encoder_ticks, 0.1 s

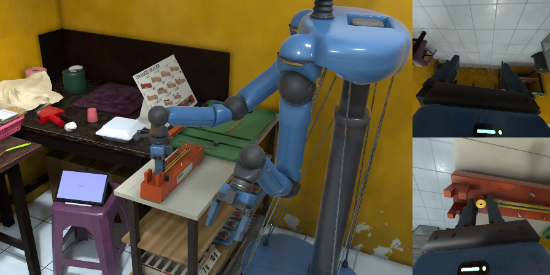R joints -43 53 49 0 -102 -146, 543 211 91, 0 0 -100, 15 -99 0, 28. L joints 66 -7 145 0 -104 0, 227 544 139, 23 52 -82, -91 41 0, 94. Torso joints 562. Base. Camera 44 1523 932, 21 -87 -45, -97 -25 2
1564,2649,2604,2051,892,384,28,2798,1971,3697,2050,867,2049,94,562,0,0,2048

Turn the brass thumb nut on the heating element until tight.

1564,2649,2604,2051,893,354,0,2798,1971,3697,2050,867,2049,94,562,0,0,2048
